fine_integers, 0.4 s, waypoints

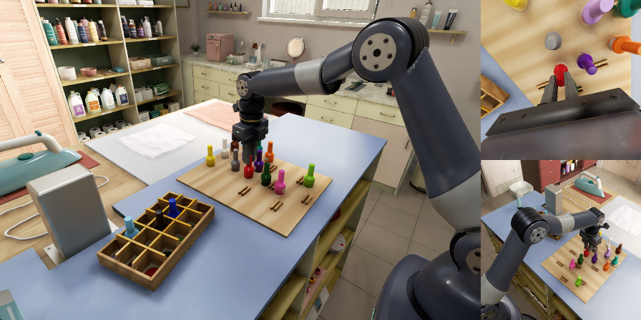R 621 -72 82, 0 1 -100, -8 -100 -1, 15. Base. Camera 205 499 492, 53 -68 -51, -78 -63 2
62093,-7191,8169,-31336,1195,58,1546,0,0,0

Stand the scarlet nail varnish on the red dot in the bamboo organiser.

61326,-2937,14170,-31334,1195,56,41,0,17,3
